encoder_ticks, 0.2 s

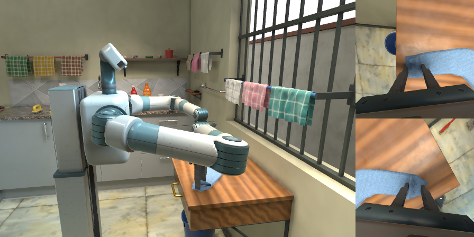R joints 84 34 -94 129 -99 87 -42, 448 -116 836, 0 0 -100, -68 -74 -1, 42. L joints 84 43 -91 118 83 -88 89, 521 190 838, -1 0 -100, 24 -97 0, 46. Torso joints 641. Base. Camera 203 -1046 1372, 14 96 -23, 99 -15 -1
3008,2439,975,3516,924,3038,1565,42,2999,2536,1011,3395,2997,1052,3064,46,641,0,0,2048

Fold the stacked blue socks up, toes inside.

3007,2433,973,3506,928,3041,1562,36,3000,2536,1011,3395,2997,1052,3064,46,641,0,0,2048
